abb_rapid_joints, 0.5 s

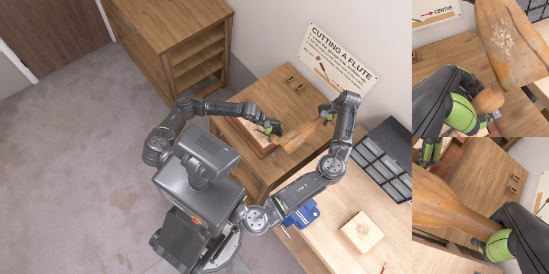R joints 100 26 -100 44 108 -81 -47, 626 -255 1074, -13 -37 -92, 43 81 -39, 0, tips 13 47 120, 20 42 122, 4 47 123, -12 47 122, -27 47 108. L joints 61 18 -67 96 57 -62 55, 473 -98 985, -27 -41 -87, -90 43 7, 32, tips 15 -21 124, 22 -69 126, 4 -68 126, -12 -64 122, -27 -64 109. Torso joints 479. Base. Camera -173 -203 2278, 33 26 -91, 59 -81 -2
T_ROB_R: MoveAbsJ [99.5,25.9,-99.5,44.0,107.5,-80.5,-47.0], vmax, fine, tool0;
T_ROB_R: g_MoveTo 0.0;
T_ROB_R: Set_thumb [13.1,47.1,119.8];
T_ROB_R: Set_index [20.4,42.1,122.1];
T_ROB_R: Set_middle [3.8,47.1,123.4];
T_ROB_R: Set_ring [-12.4,46.7,121.9];
T_ROB_R: Set_little [-26.9,46.9,107.9];
T_ROB_L: MoveAbsJ [60.9,18.3,-67.2,96.1,56.9,-62.3,54.7], vmax, fine, tool0;
T_ROB_L: g_MoveTo 32.0;
T_ROB_L: Set_thumb [15.5,-21.3,124.4];
T_ROB_L: Set_index [22.4,-68.9,125.8];
T_ROB_L: Set_middle [3.8,-67.7,125.7];
T_ROB_L: Set_ring [-12.3,-63.8,121.6];
T_ROB_L: Set_little [-27.5,-64.2,109.3];
Set_torso [478.9];
Set_base [0.0,0.0,0.0];

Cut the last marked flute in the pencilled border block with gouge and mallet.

T_ROB_R: MoveAbsJ [101.9,22.9,-99.6,29.3,110.3,-94.6,-63.9], vmax, fine, tool0;
T_ROB_R: Set_thumb [28.1,81.8,97.0];
T_ROB_R: Set_index [17.5,14.4,102.3];
T_ROB_R: Set_middle [5.3,36.5,116.8];
T_ROB_R: Set_ring [-12.4,47.4,121.8];
T_ROB_R: Set_little [-26.4,46.9,107.7];
T_ROB_L: MoveAbsJ [60.8,18.5,-67.2,96.5,56.8,-62.4,54.8], vmax, fine, tool0;
T_ROB_L: g_MoveTo 17.2;
T_ROB_L: Set_thumb [19.9,-60.1,110.2];
T_ROB_L: Set_index [20.6,-45.8,117.7];
T_ROB_L: Set_middle [4.2,-57.5,121.7];
T_ROB_L: Set_ring [-11.5,-60.5,120.2];
Set_base [0.2,0.2,0.0];
